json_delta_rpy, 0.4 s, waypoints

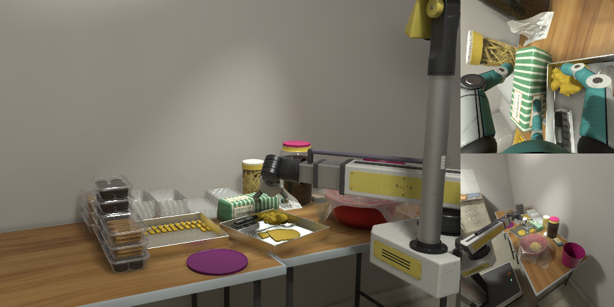R 668 222 115, 72 -37 -58, -52 26 -81, 87, tips 0 -52 146, 45 26 146, -45 26 146. Camera -907 1098 614, 90 -40 -19, -41 -91 -1

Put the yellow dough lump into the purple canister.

{"arm": {"position": {"x": -2.8, "y": -6.5, "z": -49.4}, "rotation": {"roll": 2.4, "pitch": 4.9, "yaw": 0.1}, "index": {"index_x": 0.1, "index_y": 0.0, "index_z": -0.1}, "middle": {"middle_x": -0.1, "middle_y": 0.0, "middle_z": -0.1}}}
